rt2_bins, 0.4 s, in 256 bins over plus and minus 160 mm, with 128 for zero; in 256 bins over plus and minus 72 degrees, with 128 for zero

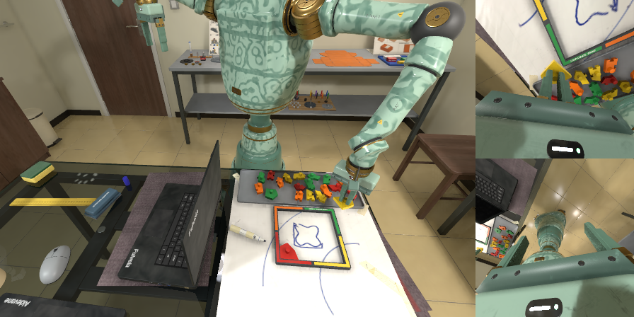R 386 -144 1207, 0 0 -100, 0 -100 0, 110. L 174 555 832, 0 0 -100, 10 -100 0, 11. Base. Camera 733 708 1390, -49 -60 -63, -76 65 -3

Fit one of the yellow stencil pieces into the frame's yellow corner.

0 128 128 128 128 128 128 0 195 159 128 128 128 201 239 128 128 128
